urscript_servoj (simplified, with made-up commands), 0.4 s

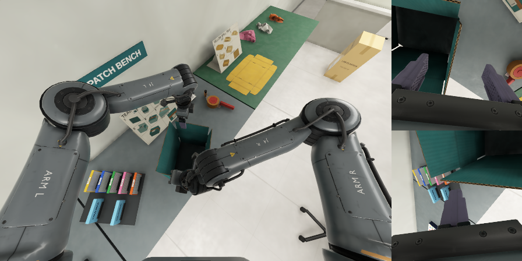R joints 90 15 -109 129 -45 -28 21, 284 95 371, 12 52 -84, -12 -83 -54, 0. L joints 99 3 -120 63 -68 21 52, 587 53 368, 0 0 -100, 99 -16 0, 94. Torso joints 728. Base. Head 0 64. Camera 222 0 970, 44 0 -90, 0 -100 0
right: servoj([1.5765, 0.2571, -1.9014, 2.2450, -0.7834, -0.4880, 0.3673])
right: rq_move(255)
left: servoj([1.7302, 0.0561, -2.0877, 1.1015, -1.1811, 0.3654, 0.9142])
left: rq_move(0)
set_torso([0.728])
set_base([0.000, 0.000, 0.0000])
set_head([-0.0013, 1.1202])

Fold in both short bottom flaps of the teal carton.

right: servoj([1.4473, 0.2046, -2.0061, 2.2005, -0.6840, -0.6316, 0.2691])
left: servoj([1.6538, 0.1062, -2.0846, 1.2181, -1.1192, 0.2455, 0.9855])
set_torso([0.726])
set_base([0.000, 0.000, 0.0001])
